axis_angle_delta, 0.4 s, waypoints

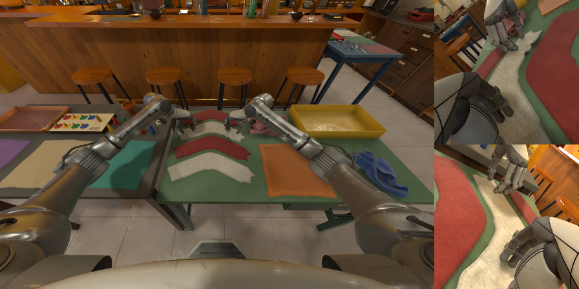R 711 -88 829, 1 2 -100, 47 88 2, 40, tips 14 23 134, 25 79 135, 6 79 135, -11 80 131. L 713 164 830, 1 -2 -100, -44 90 -2, 41, tips 14 -22 134, 25 -79 135, 6 -79 135, -11 -80 131. Base. Head 0 50. Camera 131 2 1398, 64 0 -77, 0 -100 0

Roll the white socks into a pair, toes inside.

right position: 0.0 -0.1 -0.1; gripper: 5.5; thumb: -0.1 -0.8 0.0; index: 0.0 0.8 0.0; middle: 0.0 0.8 0.0; ring: 0.0 0.8 0.0
left position: 0.0 0.1 -0.1; gripper: 5.4; thumb: -0.1 0.7 0.0; index: 0.0 -0.7 0.0; middle: 0.0 -0.8 0.0; ring: 0.0 -0.8 0.0
base: 0.0 0.0 0.0
